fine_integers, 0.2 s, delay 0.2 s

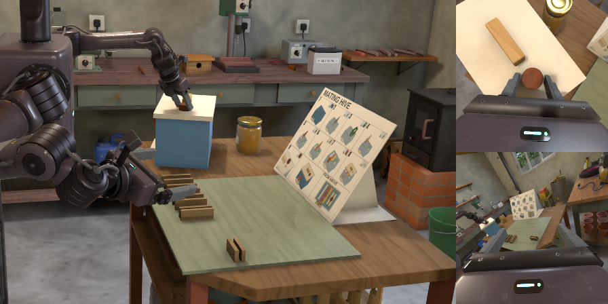R 322 -506 372, 76 63 -15, 56 -76 -34, 110. L 513 596 218, 42 32 -85, 60 -80 0, 51. Base. Camera 175 -1636 792, 21 93 -31, 98 -21 5
32240,-50613,37181,-19580,-3282,-14855,11000,51336,59631,21845,-27195,-8969,-7743,5126,0,0,0

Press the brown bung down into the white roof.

32226,-50618,37173,-19570,-3273,-14856,11000,51334,59703,21867,-27188,-8977,-7871,3210,-1,-4,-5
